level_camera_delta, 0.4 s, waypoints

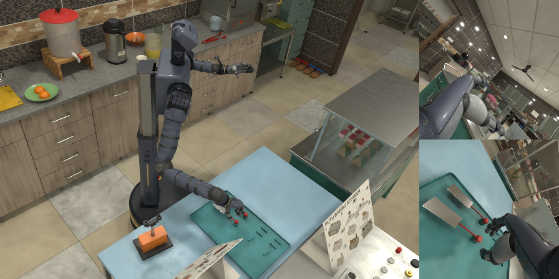R 256 1447 1052, 21 94 -27, 77 1 64, 37, tips 15 21 124, 24 72 126, 6 73 125, -10 40 66, -21 39 59. L 327 1138 1929, 51 -8 -86, -80 33 -50, 96, tips 15 12 123, 21 -106 124, 4 -106 125, -13 -107 122, -28 -104 102. Base. Camera 2308, 6 67 74, 100 -9 0

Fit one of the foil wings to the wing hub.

R509506504501494500500t499500500i500500500r500500500l500500500 L500500500 B500500500
